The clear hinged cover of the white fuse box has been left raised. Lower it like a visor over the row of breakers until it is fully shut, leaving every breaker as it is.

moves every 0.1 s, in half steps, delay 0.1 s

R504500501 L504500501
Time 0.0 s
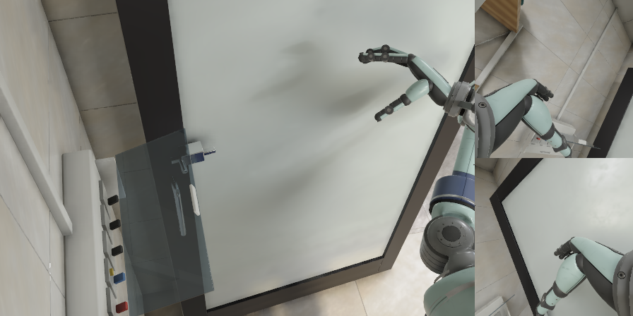C554 R562705440406534493477457587096t515488623i521606624m504606625r487607622e642760473 L522704321459520589585542530096t515512623i521394624m504394625r487393622e555776245

R493498498504500499500 L504498501
R474496491507498496500
R453494483514496492500
R432496474519494488500
R415500467523492485500
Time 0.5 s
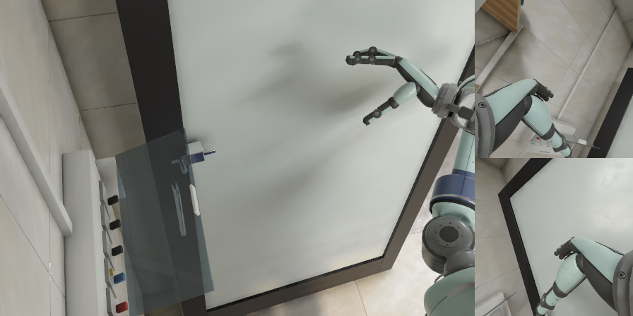C554 R556705438408538493474453584096t515488623i521606624m504606625r487607622e640755473 L522705321459520589585542530096t515512623i521394624m504394625r487393622e555776245

R408504463525490484500
R408510463527490486500
R408516463527490486500
R410520462527490486500
R411524461525492486500
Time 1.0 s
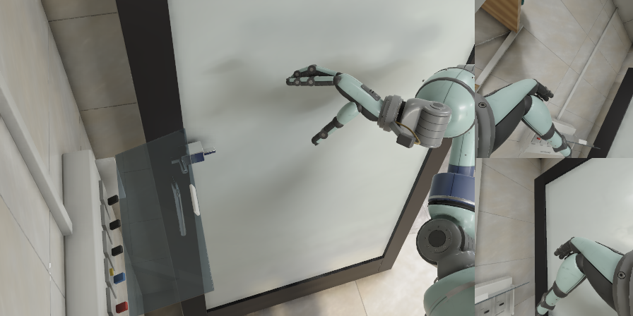C554 R527708426416555498458438566096t515488623i521606624m504606625r487607622e630737470 L522705321459520589585542530096t515512623i521394624m504394625r487393622e555776245

R410530462525492486500
R411534461525490486500
R414536463525490486500
R416540462525492484500e417428445
R418546464523492487500e409440446
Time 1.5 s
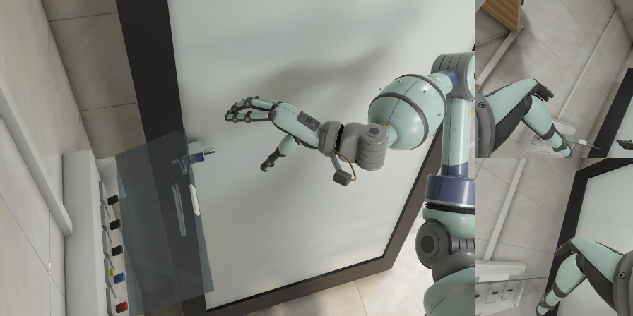C554 R502719416425566507444431546096t515488623i521606624m504606625r487607622e615720462 L522705321459520589585542530096t515512623i521394624m504394625r487393622e555776245

R423552464523492487500e392466459
R430556468521492487500e390482466
R436560475519492488500e393496471
R453556483516494491500e411500474
R472552490513496494500
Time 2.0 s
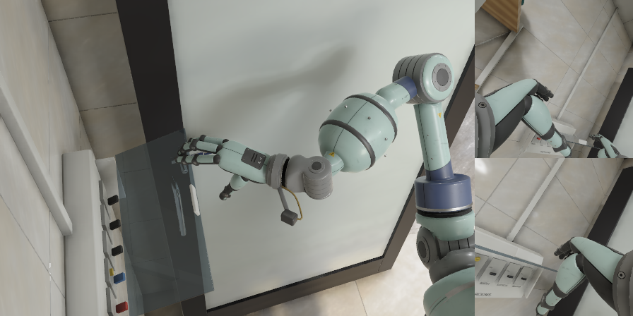C554 R481735407434573517432432527096t515488623i521606624m504606625r487607622e594713454 L522705320459520589585542530096t515512623i521394624m504394625r487393622e555776245

R494544495510496497500
R513544500
R519550507501498502500
R517562509501496504500
R509572508501496504500
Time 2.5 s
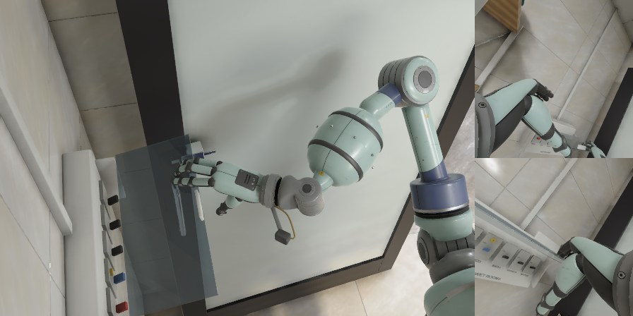C554 R481749407434572519431431521096t515488623i521606624m504607625r487607622e587716455 L522704320459520589585542530096t515512623i521394624m504394625r487393622e555776245

R499574504501498504500
R492574500501498504500
R483572499501496504500e434516480
R474568497502496501500
R465562496503496503500
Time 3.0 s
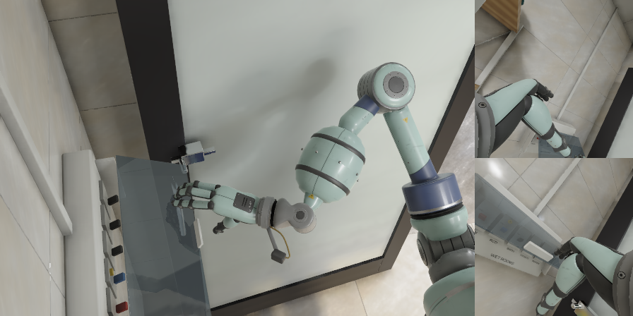C554 R477770406431570518432428517096t515488623i521606624m504607625r487607622e579724458 L522705320459520589585542530096t515512623i521394624m504394625r487393622e555776245

R458558494501496504500
R450552494501496504500
R447544491
R447532491501498504500i500499500
R453522491501496504500e440512451
